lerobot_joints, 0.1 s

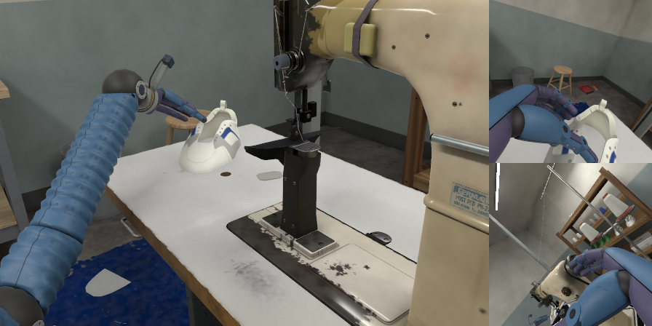R joints 33 34 -14 139 62 -42 94, 538 -55 1130, -6 99 12, 100 6 7, 116, tips 15 -27 139, 23 111 142, 6 111 142, -11 111 137. L joints 32 35 34 82 18 -60 63, 754 917 862, 82 -11 -57, -13 -99 0, 68, tips 15 0 143, 23 -83 142, 6 -83 143, -11 -84 137. Torso joints 270. Camera 271 -14 1176, 51 76 -40, 82 -57 -4
{"right_j1.pos": 32.6, "right_j2.pos": 33.7, "right_j3.pos": -14.4, "right_j4.pos": 139.2, "right_j5.pos": 62.0, "right_j6.pos": -41.6, "right_j7.pos": 94.0, "right_grip.pos": 100, "right_thumb_x.pos": 15.0, "right_thumb_y.pos": -27.0, "right_thumb_z.pos": 138.7, "right_index_x.pos": 23.0, "right_index_y.pos": 110.7, "right_index_z.pos": 142.2, "right_middle_x.pos": 6.0, "right_middle_y.pos": 110.9, "right_middle_z.pos": 142.1, "right_ring_x.pos": -10.6, "right_ring_y.pos": 111.5, "right_ring_z.pos": 137.5, "left_j1.pos": 31.6, "left_j2.pos": 35.3, "left_j3.pos": 34.5, "left_j4.pos": 82.3, "left_j5.pos": 18.0, "left_j6.pos": -59.7, "left_j7.pos": 62.7, "left_grip.pos": 58, "left_thumb_x.pos": 15.1, "left_thumb_y.pos": -0.2, "left_thumb_z.pos": 142.7, "left_index_x.pos": 23.0, "left_index_y.pos": -82.8, "left_index_z.pos": 142.2, "left_middle_x.pos": 6.0, "left_middle_y.pos": -82.8, "left_middle_z.pos": 142.6, "left_ring_x.pos": -10.6, "left_ring_y.pos": -83.7, "left_ring_z.pos": 137.1, "t1.pos": 270.1}

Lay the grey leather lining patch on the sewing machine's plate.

{"right_j1.pos": 31.0, "right_j2.pos": 33.9, "right_j3.pos": -14.8, "right_j4.pos": 138.6, "right_j5.pos": 62.4, "right_j6.pos": -40.8, "right_j7.pos": 93.0, "right_grip.pos": 100, "right_thumb_x.pos": 15.0, "right_thumb_y.pos": -27.0, "right_thumb_z.pos": 138.7, "right_index_x.pos": 23.1, "right_index_y.pos": 110.7, "right_index_z.pos": 142.2, "right_middle_x.pos": 6.1, "right_middle_y.pos": 110.9, "right_middle_z.pos": 142.1, "right_ring_x.pos": -10.6, "right_ring_y.pos": 111.5, "right_ring_z.pos": 137.5, "left_j1.pos": 31.2, "left_j2.pos": 34.3, "left_j3.pos": 35.0, "left_j4.pos": 81.5, "left_j5.pos": 17.2, "left_j6.pos": -59.3, "left_j7.pos": 61.5, "left_grip.pos": 58, "left_thumb_x.pos": 15.2, "left_thumb_y.pos": 0.6, "left_thumb_z.pos": 142.3, "left_index_x.pos": 22.9, "left_index_y.pos": -83.4, "left_index_z.pos": 142.3, "left_middle_x.pos": 6.3, "left_middle_y.pos": -83.5, "left_middle_z.pos": 142.3, "left_ring_x.pos": -10.6, "left_ring_y.pos": -83.1, "left_ring_z.pos": 137.1, "t1.pos": 293.8}
